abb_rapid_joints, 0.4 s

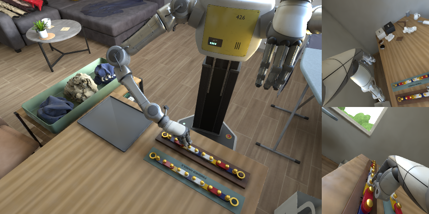R joints 40 50 -84 97 -20 13 68, 495 -47 56, 6 43 -90, 20 88 44, 0, tips 22 47 87, 18 54 135, 6 47 80, -10 43 71. L joints 100 63 -58 123 83 -96 81, 578 128 583, 0 0 -100, -100 0 0, 104, tips 9 10 133, 25 -112 135, 6 -113 135, -11 -113 131. Torso joints 775. Base. Camera 1056 46 863, -66 -27 -71, -37 93 -1
T_ROB_R: MoveAbsJ [40.2,50.4,-84.0,96.5,-20.2,13.3,68.3], vmax, fine, tool0;
T_ROB_R: g_MoveTo 0.0;
T_ROB_R: Set_thumb [22.4,47.3,87.0];
T_ROB_R: Set_index [18.4,54.0,135.1];
T_ROB_R: Set_middle [6.2,47.0,80.2];
T_ROB_R: Set_ring [-10.5,43.1,71.5];
T_ROB_L: MoveAbsJ [99.8,62.7,-58.3,122.8,83.2,-96.2,81.4], vmax, fine, tool0;
T_ROB_L: g_MoveTo 103.7;
T_ROB_L: Set_thumb [8.8,10.0,133.1];
T_ROB_L: Set_index [24.9,-112.4,134.9];
T_ROB_L: Set_middle [6.5,-112.6,135.3];
T_ROB_L: Set_ring [-11.3,-113.2,131.3];
Set_torso [775.1];
Set_base [0.0,0.0,0.0];

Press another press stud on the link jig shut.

T_ROB_R: MoveAbsJ [39.6,49.4,-84.3,94.5,-20.1,13.6,67.5], vmax, fine, tool0;
T_ROB_R: Set_thumb [22.8,47.3,87.1];
T_ROB_R: Set_index [17.9,51.7,134.8];
T_ROB_R: Set_middle [6.2,47.0,80.1];
T_ROB_R: Set_ring [-10.5,44.0,72.0];
T_ROB_L: MoveAbsJ [99.8,62.4,-58.4,122.0,83.1,-96.1,80.9], vmax, fine, tool0;
Set_torso [773.5];
